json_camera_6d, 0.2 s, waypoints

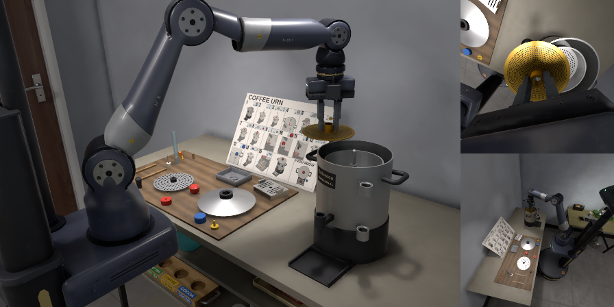R 250 -73 1058, 6 92 38, 100 -5 -1, 26. Base. Camera 1460, -6 -92 -38
{"arm": {"position": [0.250, -0.073, 1.058], "rotation": [-0.007, -0.381, 0.925, 0.998, -0.054, -0.015], "gripper": 0.026}, "base": [0.000, 0.000, 0.000]}

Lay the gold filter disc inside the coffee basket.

{"arm": {"position": [0.290, -0.071, 1.028], "rotation": [-0.007, -0.381, 0.925, 0.998, -0.054, -0.015], "gripper": 0.020}, "base": [0.000, 0.000, 0.000]}
